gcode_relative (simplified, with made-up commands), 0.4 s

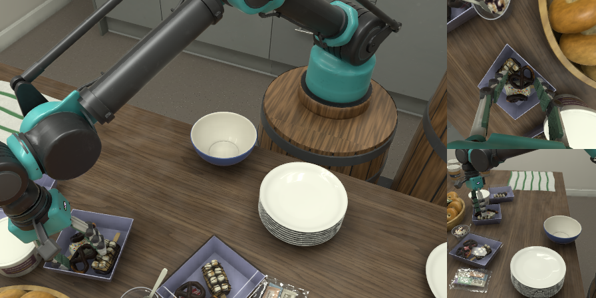R 509 677 41, -19 -14 -97, 72 65 -24, 61. Camera 103 937 759, 28 -62 -73, -91 -41 0

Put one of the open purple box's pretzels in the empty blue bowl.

G91 G1 X0.0 Y-0.5 Z-0.4 A0.0 B0.0 C0.0 S50.9
